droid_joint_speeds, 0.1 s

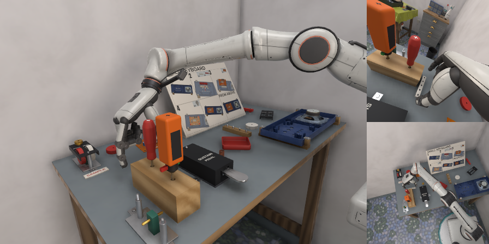R joints -32 56 42 14 88 -90, 599 519 68, -22 0 -98, -3 100 0, 72, tips 22 3 177, 21 131 178, 9 62 106, -14 57 94, -30 55 85. Torso joints 441. Camera 55 762 364, 77 -55 -33, -59 -80 -4

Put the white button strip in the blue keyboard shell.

[0.03, 0.01, 0.01, 0.04, 0.09, -0.09, 0.47, 0.000, 0.000, 0.000, 0.000, 0.000, 0.000, 0.000, 0.000, 0.000, 0.000, 0.000, 0.000, 0.000, 0.000, 0.000, 0.000]
